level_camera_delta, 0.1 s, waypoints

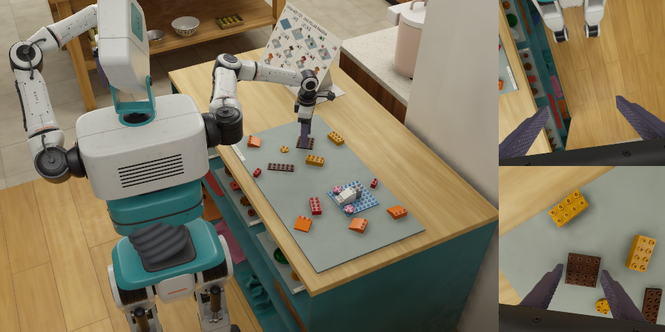R 174 1329 1642, 0 100 0, -23 0 -97, 71. L -441 994 1559, 0 100 0, -95 0 -32, 128. Base. Camera 2165, -2 67 75, 100 3 0

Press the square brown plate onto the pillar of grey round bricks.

R500509499500499500460 L501500500 B500500500
